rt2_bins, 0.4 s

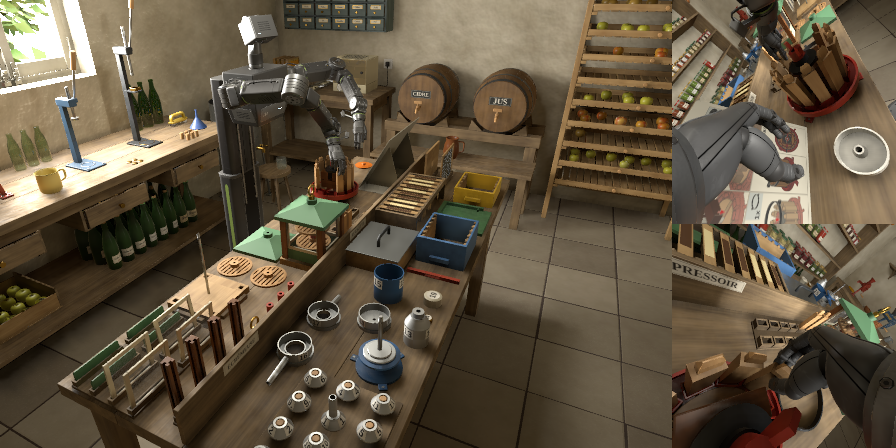R 485 -46 156, -1 1 -100, 71 -71 -2, 15, tips 13 23 104, 20 51 106, 6 51 105, -8 35 48, -18 35 43. L 431 244 179, 0 0 -100, -48 88 0, 47, tips 12 -9 105, 20 -68 105, 5 -69 106, -8 -34 56, -18 -33 50. Base. Camera 1334 -1715 907, -41 78 -47, 89 46 -2

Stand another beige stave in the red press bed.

0 132 122 156 128 127 135 181 128 125 128 128 132 128 128 132 128 128 127 131 128 126 132 128 128 128 128 128 128 105 128 128 128 128 128 128 128 128 128 128 128 128 128 128 128 128 128 128
